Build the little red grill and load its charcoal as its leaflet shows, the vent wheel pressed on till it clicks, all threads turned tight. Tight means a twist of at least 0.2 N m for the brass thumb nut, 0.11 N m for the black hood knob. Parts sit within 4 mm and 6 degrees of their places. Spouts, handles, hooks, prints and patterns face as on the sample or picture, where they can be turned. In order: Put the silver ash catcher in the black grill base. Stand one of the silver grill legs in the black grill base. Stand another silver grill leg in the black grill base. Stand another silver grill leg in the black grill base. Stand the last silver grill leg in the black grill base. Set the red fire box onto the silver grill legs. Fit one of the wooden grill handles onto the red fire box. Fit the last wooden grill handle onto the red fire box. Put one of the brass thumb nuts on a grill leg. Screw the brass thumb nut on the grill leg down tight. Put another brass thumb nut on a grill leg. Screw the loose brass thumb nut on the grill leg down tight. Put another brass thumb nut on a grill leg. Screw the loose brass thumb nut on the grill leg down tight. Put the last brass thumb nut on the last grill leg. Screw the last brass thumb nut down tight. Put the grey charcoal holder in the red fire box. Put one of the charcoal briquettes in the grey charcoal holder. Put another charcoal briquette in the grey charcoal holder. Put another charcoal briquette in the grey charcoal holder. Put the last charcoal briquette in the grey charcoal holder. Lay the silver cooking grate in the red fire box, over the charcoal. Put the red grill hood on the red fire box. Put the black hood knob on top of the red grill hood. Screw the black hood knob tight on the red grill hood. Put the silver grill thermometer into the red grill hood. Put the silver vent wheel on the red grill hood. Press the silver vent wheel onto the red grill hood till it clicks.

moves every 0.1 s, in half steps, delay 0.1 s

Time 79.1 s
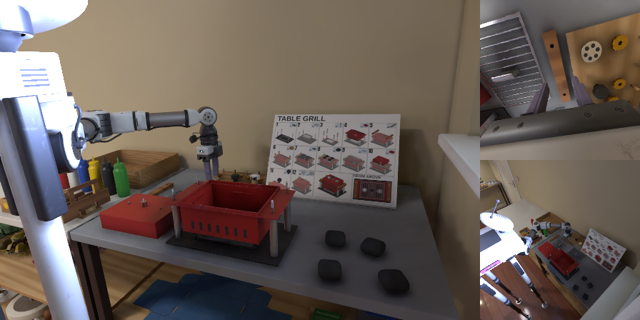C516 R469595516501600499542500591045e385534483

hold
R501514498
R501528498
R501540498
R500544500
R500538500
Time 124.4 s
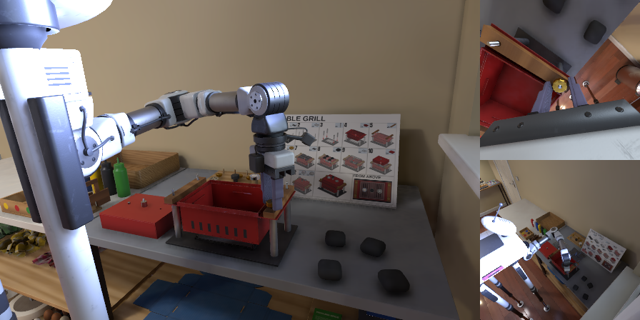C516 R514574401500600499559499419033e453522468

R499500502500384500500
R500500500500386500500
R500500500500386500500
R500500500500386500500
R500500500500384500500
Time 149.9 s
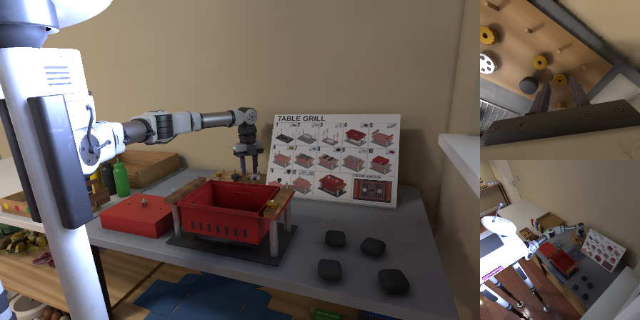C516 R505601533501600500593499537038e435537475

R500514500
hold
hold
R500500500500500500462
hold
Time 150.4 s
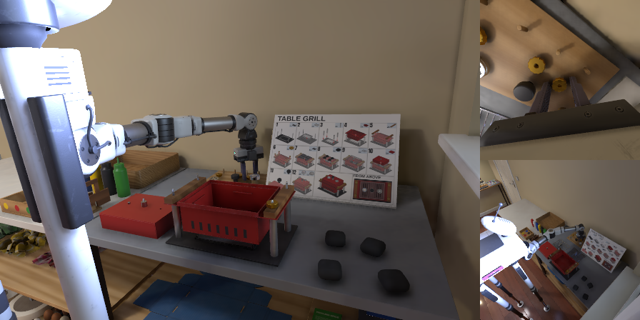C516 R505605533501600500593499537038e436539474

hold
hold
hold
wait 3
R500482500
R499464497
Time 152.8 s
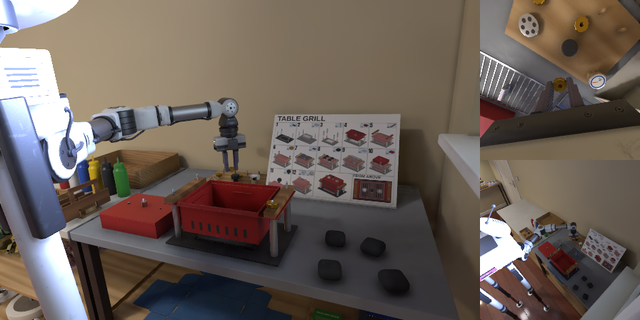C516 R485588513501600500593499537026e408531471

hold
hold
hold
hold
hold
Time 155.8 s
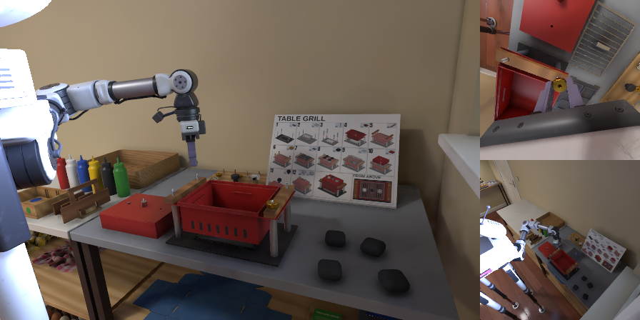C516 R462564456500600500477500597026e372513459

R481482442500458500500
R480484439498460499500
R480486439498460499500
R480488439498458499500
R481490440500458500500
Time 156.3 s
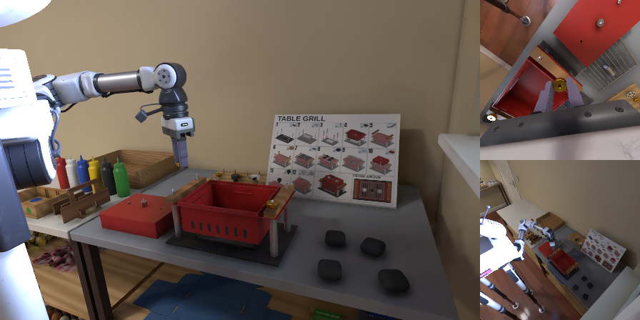C516 R457560441501600500444501583026e368507456

R482496444500462500500
R484502450500466500500
R488510464500474500500
R493516478500484500500
R497512490
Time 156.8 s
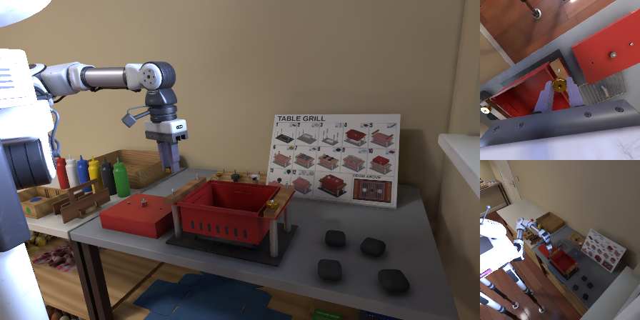C516 R453560429501600500423500563026e365500452

R501504498498498499500
R500500500
hold
hold
hold
R500518500502500501500
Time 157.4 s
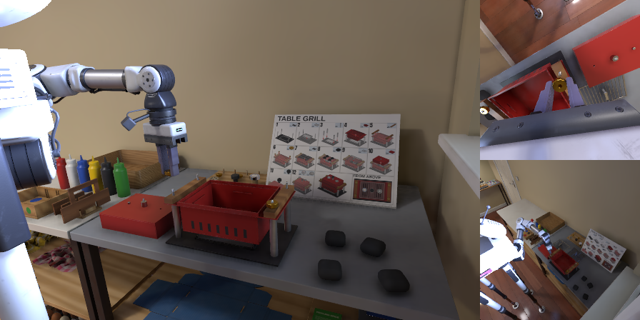C516 R453561428501600499422501562026e365501452

R500536500503500499500
R500544500
R501538503
R501530503
R500524500
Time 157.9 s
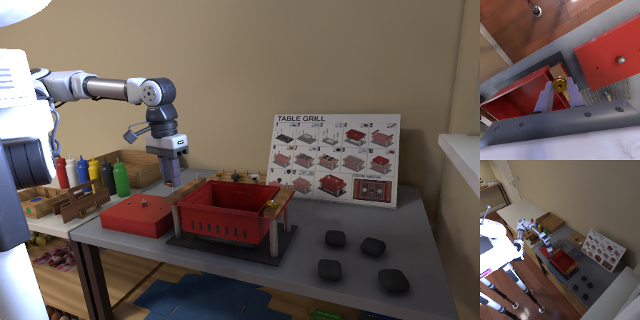C516 R453569428501600500422501562026e365503453

R499522497502500501500
R498524499
R500516500
hold
hold
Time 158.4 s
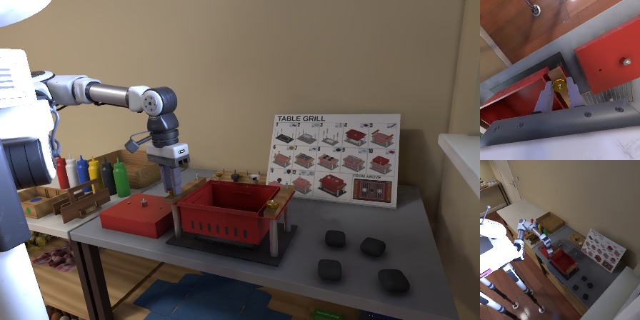C516 R453574428501600501422500562026e366504454

R500504500500544500500
R500504500500588500500
R500504500501614503500e501546515
R500504500501616503500
R500504500501618503500
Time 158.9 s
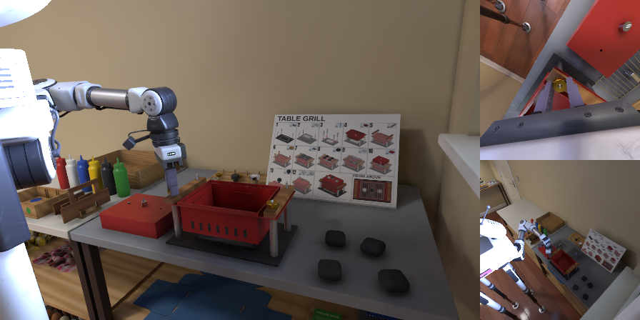C516 R453574428502600501468500595026e366509456

R500504500501618503500
R500504500503618503500
R500504500503616503500
R500504500502616501500
R500504500502616501500e500540506
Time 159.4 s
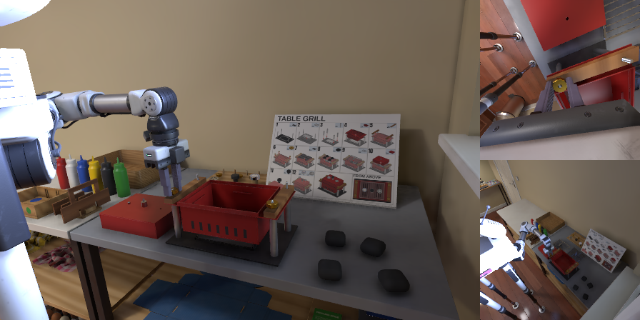C516 R453574428501600501562498578026e367518458

R498504499501618503500
R498504499501618503500
R498504499501618503500
R498504499501616503500
R498504499501616503500
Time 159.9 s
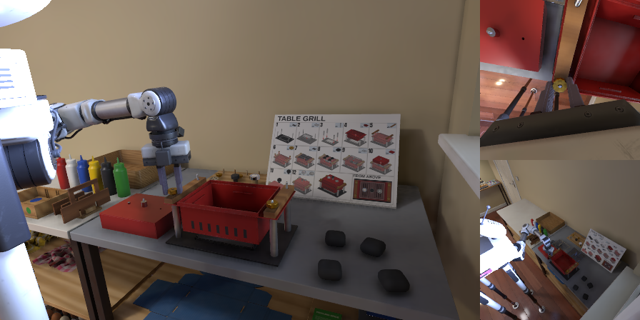C516 R453574428502600501598498480026e368527459

R498504499502616505500e504494501
R498504499502618505500
R498504499503618503500
R498504499501618503500
R498504499501614503500
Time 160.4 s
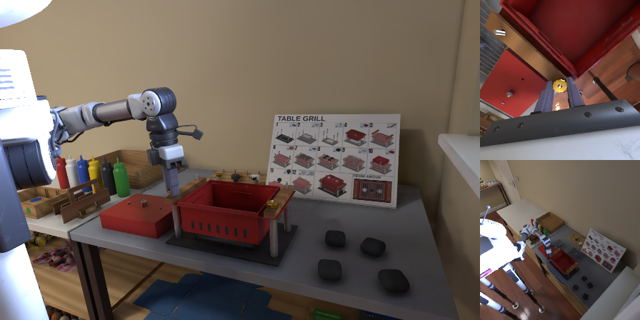C516 R453574428502600501537500407026e368530460

R498504499503596503500
R498504499503574503510
R498504499501544503507
hold
hold
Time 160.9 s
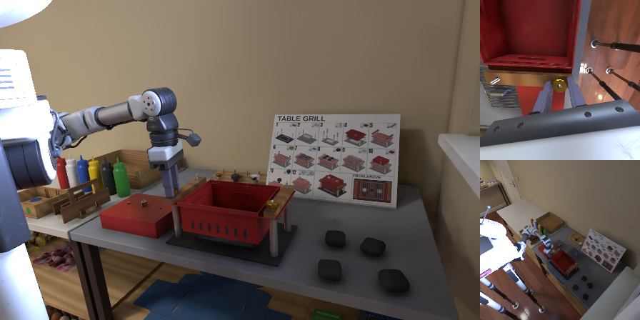C516 R452575428502600500484501401036e369533460

hold
hold
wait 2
R500500500500456500500
R500500500501412498500
R500498500499388497500
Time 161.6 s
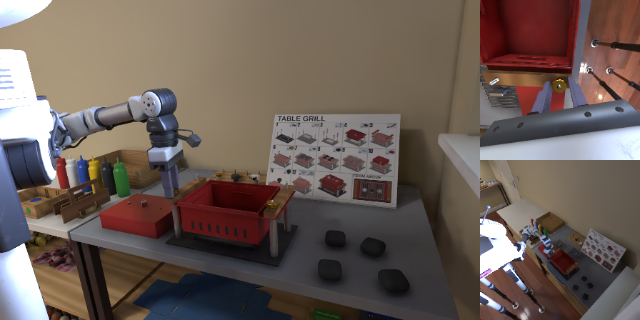C516 R452575428501600501492501400033e369532460

R500498500499386497500
R502500501499386497500
R500500500498386499500
R500500500499386497500
R499500502499384497500
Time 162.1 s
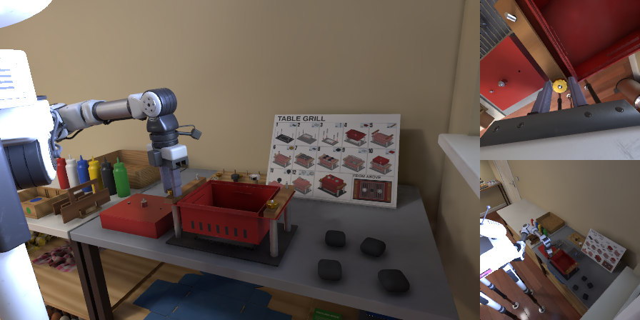C516 R452575428501600501578500438033e368525459

R500500500499384497500
R500498500499386497500
R500498500499386497500
R500500500499386497500
R502500501499386497500
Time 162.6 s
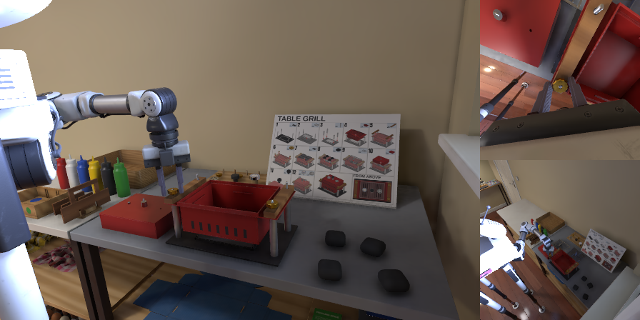C516 R452574428501600501591498541033e366516457

R502500501499386497500
R500500500499386497500
R500500500499384497500
R500500500499386497500
R500498500499386497500
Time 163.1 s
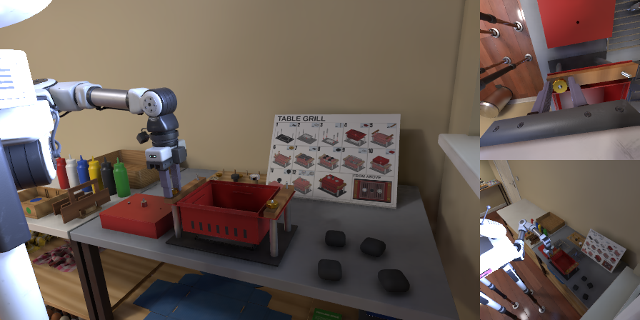C516 R452574428501600501525498597033e366508456

R500498500499386497500
R500500500499384497500e498496499
R500500500499386497500e501508503
R502500501499386497500e499502502
R500500500499386497500e500502500
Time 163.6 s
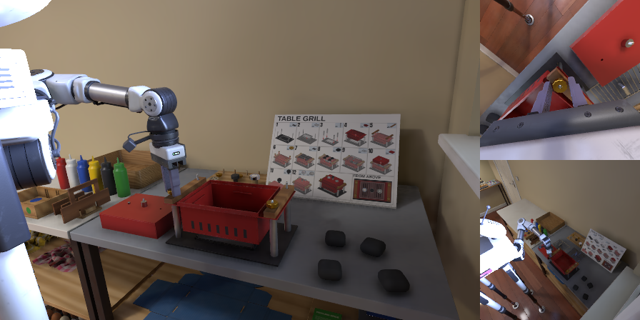C516 R452574428501600501426500568033e366503454

R500500500499384497500e498498499
R500500500499386497500e499504502
R500500500499386497500e502504501
R501500498499386497500
R500500500498388499500
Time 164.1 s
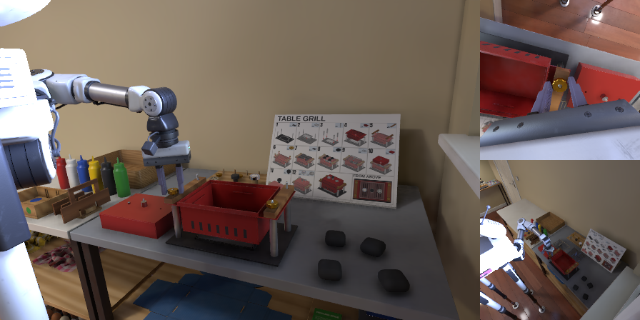C516 R453574428502600501401502485033e366503454

R500498500498404499500e504466489
R500498500498428499500
R500500500500460500500
R499502502500484500500
hold
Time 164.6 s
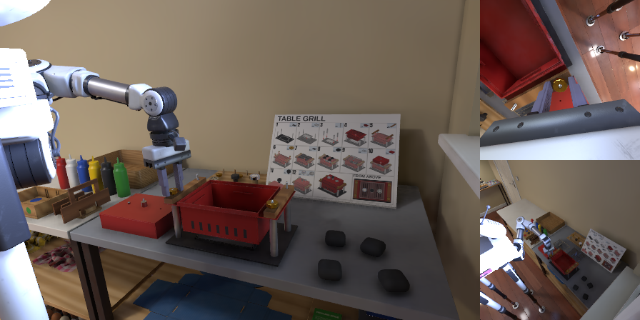C516 R453574428501600501436501423033e367497452

R500500500500500500467
hold
hold
hold
hold
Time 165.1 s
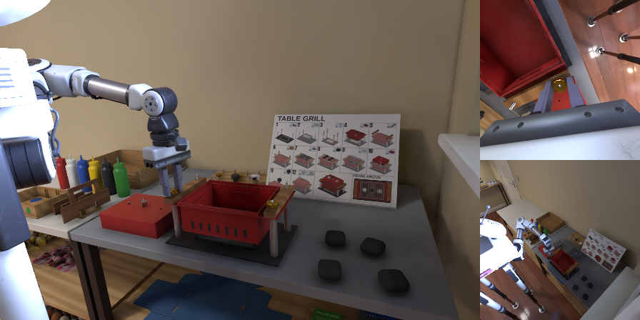C516 R453574428501600501437501423027e367497452

hold
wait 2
R500500500500544500500
R500500500502588501500
R500500500502612501500e496546516
R500500500501614503500
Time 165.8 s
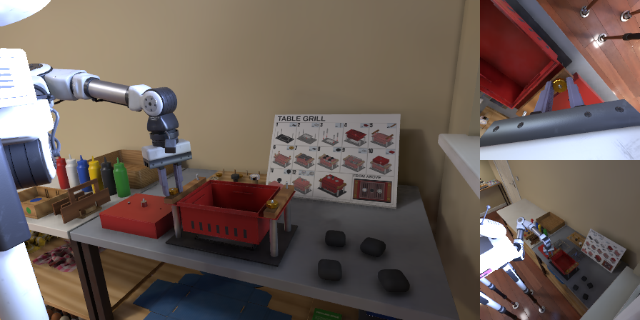C516 R453574428501600501412502452026e367500453

R500500500501614503500
R500500500501614503500
R500500500501614503500e500542513
R500500500501614503500
R500500500501614503500
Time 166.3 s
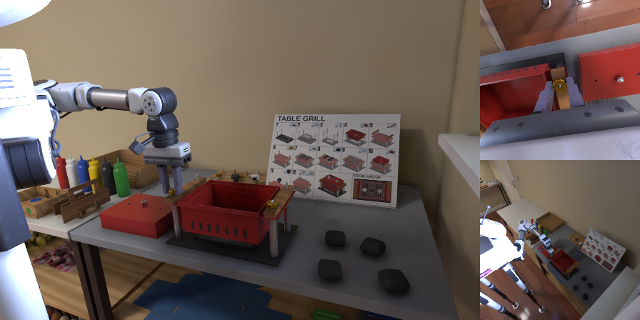C516 R453574428502600501416501555026e366512457

R500500500501614503500
R500500500501616503500
R498502499501616503500
R498502499501614503500e504536508
R498502499503614503500
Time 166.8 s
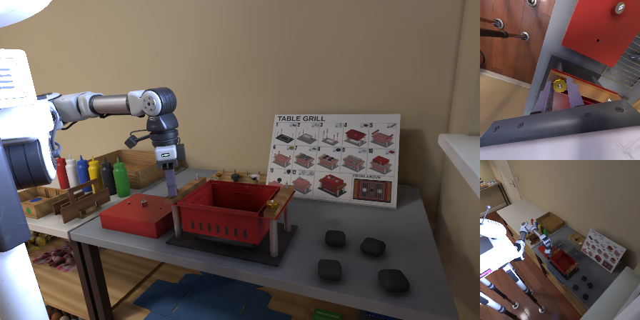C516 R453574428502600501500500600026e366521458

R498502499503614503500
R498502499503614503500
R498502499501614503500e507532505
R498502499501616503500
R498502499501616503500e502506501
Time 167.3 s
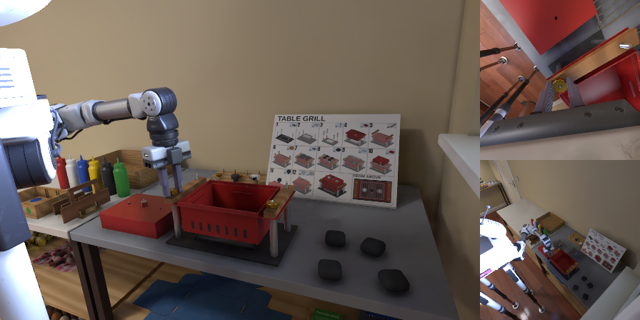C516 R453574428502600501577498563026e368526459

R498500499501614503500e496486499
R498502499501614503500
R498502499501614503500
R498502499503614503500e503512503
R498502499503614503500e498484499
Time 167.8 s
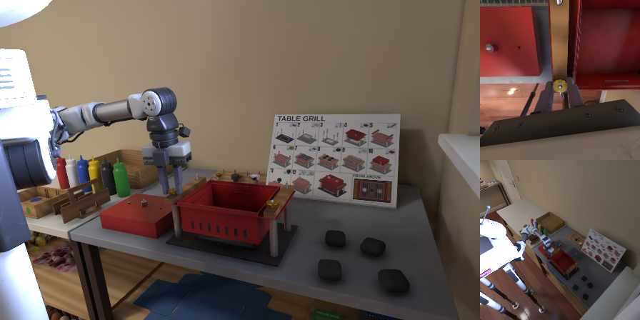C516 R453574428502600501592498461026e368529460

R498502499503616503500
R497500501501616504500
R499500502501614504500
R500500500503610503500
R500500500504594501500
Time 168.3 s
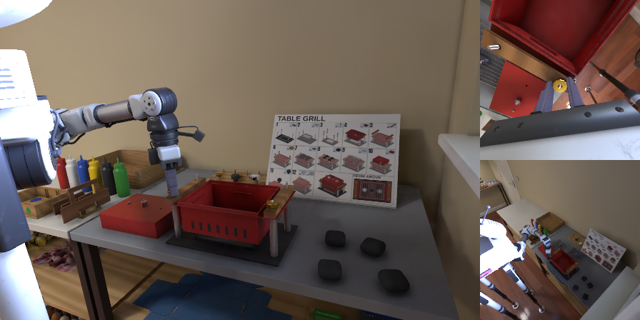C516 R453574428502600500528500404026e368530460

R500502500504574501510
R499500502501542503507
hold
R499500502502502501500
hold
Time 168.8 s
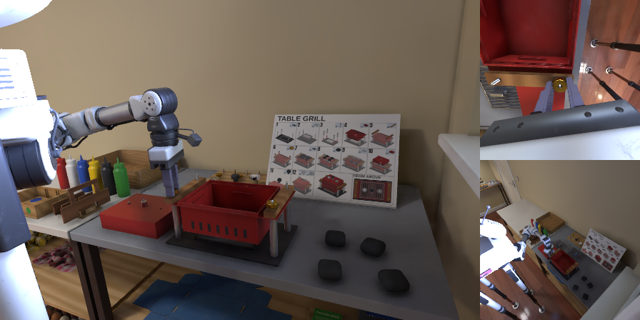C516 R453574428501600500485501401031e369533460

hold
hold
hold
R501500498500456500500
R501500498499412497500
R500500500499388497500
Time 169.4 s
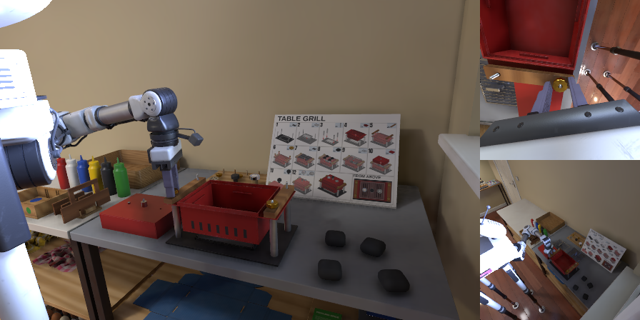C516 R453574428501600501513501401033e369531460

R499500502499386497500
R500500500499384497500
R500500500499384497500
R500500500499386497500
R500500500498386499500
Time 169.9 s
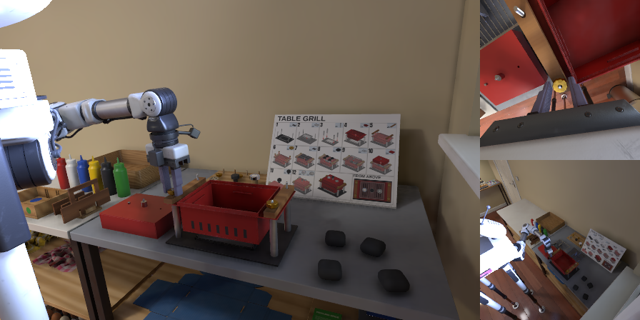C516 R453574428502600501590499456033e368524459

R500500500499386497500
R500500500499386497500
R500500500499386497500
R500500500497386497500
R500500500499384497500
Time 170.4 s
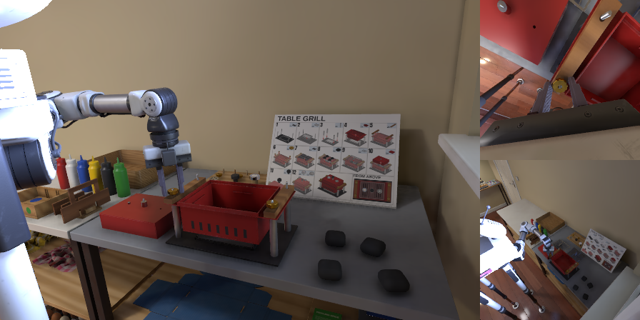C516 R453574428501600501591498542033e367517458

R500500500499384497500
R500500500499386497500
R500498500499386497500
R500498500499386497500
R500500500499386497500
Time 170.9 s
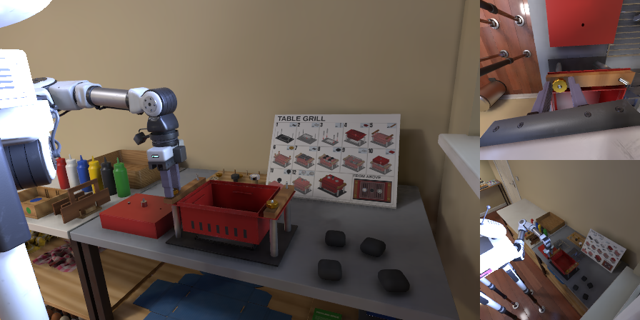C516 R453574428501600501514499599033e366508456

R500500500499386497500e500468489
R500500500499386497500e500498500
R500500500499386497500e499506502
R500500500499386497500e501498498
R500500500499384497500e502504501
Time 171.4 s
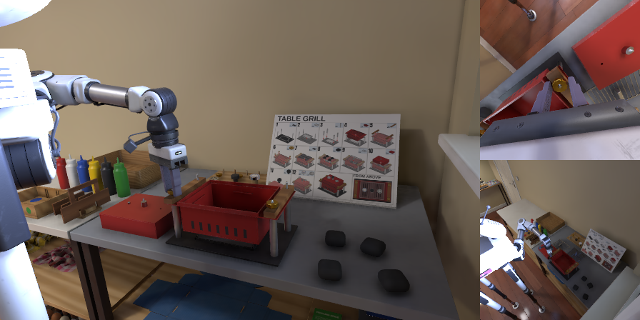C516 R452574428502600501419501559033e366503454

R500500500499384497500
R500500500499386497500e499504502
R500500500498386499500e501504503
R503500499499386497500
R500500500499388497500
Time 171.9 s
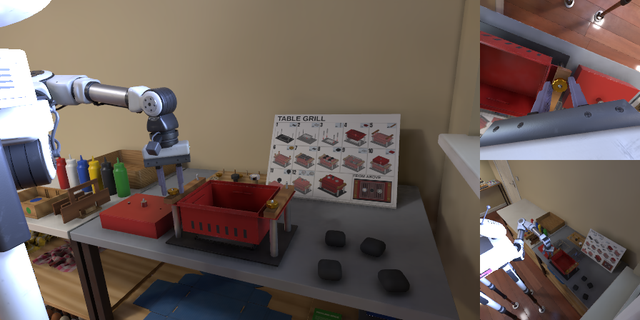C516 R453574428502600501403502474033e366504454

R500500500499406497500e502470488
R500500500498428499500
R500500500498458499500
hold
hold
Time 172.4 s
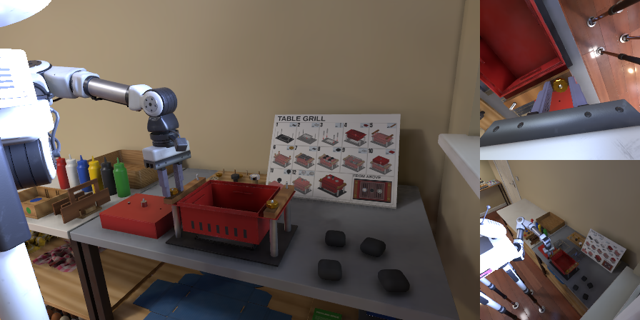C516 R453574428502600501438502422033e366498452

R500500500500500500467
hold
hold
hold
hold
hold
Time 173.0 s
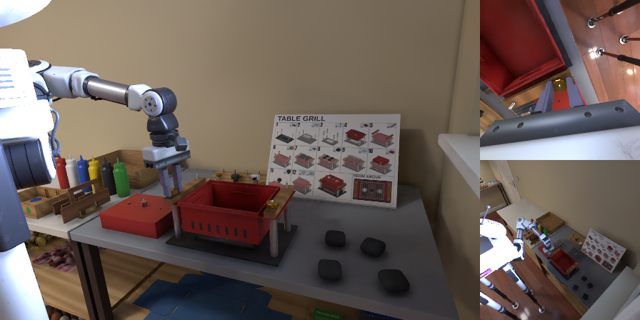C516 R453574428502600501438502422025e366498452

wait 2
R500500500502544501500
R500500500501588503500
R500500500501614503500e500546517
R500500500501614503500
R500500500501616503500
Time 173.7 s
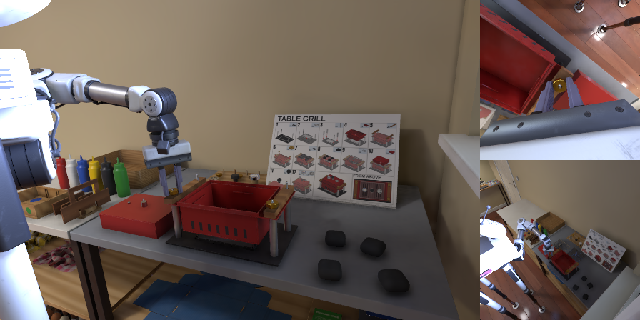C516 R453574428502600501402502478025e366505454

R500500500501616503500
R500500500501614503500
R500500500501614503500e502538511
R500502500503614503500
R500502500503616503500
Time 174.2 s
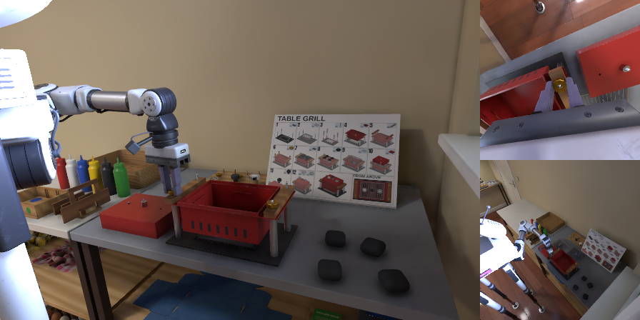C516 R453574428502600500422501562025e366513457

R500502500503616503500
R500502500501614503500e505536508
R500502500501614503500
R498502499503614503500
R498502499503616503500
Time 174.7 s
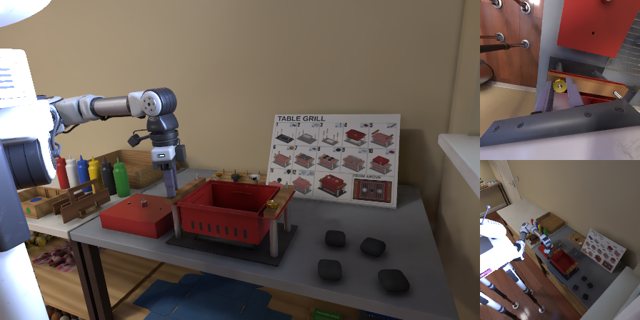C516 R453574428502600500509500600025e367521459

R498502499503616503500
R498502499501614503500e507530505
R498502499501614503500
R498502499501616503500e502506501
R498502499501616503500e496488499
